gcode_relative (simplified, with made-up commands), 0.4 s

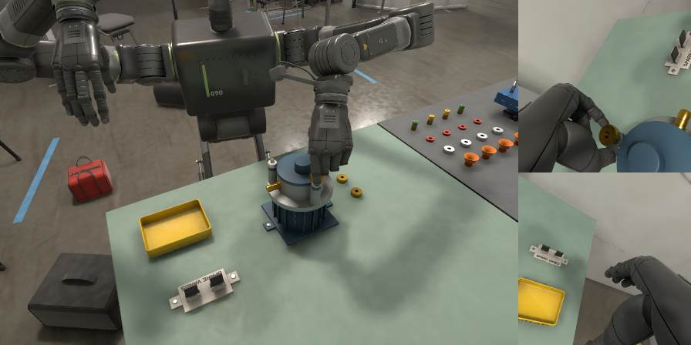R 435 -249 1129, 0 0 -100, 100 0 0, 96, tips 15 -12 123, 21 106 124, 4 106 125, -13 107 122, -28 104 102. L 559 127 981, 0 -1 -100, -95 31 0, 12, tips 14 -28 124, 15 -66 125, 7 -43 65, -9 -41 57, -21 -40 53. Base. Camera 1037 -51 1417, -76 10 -65, 17 98 -5

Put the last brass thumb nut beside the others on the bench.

T1 G91 G1 X0.0 Y-0.7 Z-0.1
T2 G91 G1 X0.4 Y0.0 Z0.2 A-0.1 B0.4 C48.6 S0.0
T2 M100 (thumb) 1.0 -0.7 0.1
T2 M100 (middle) 0.1 -1.0 -1.5
T2 M100 (ring) -0.9 -0.7 -0.4
T2 M100 (little) -0.6 -1.7 -1.6
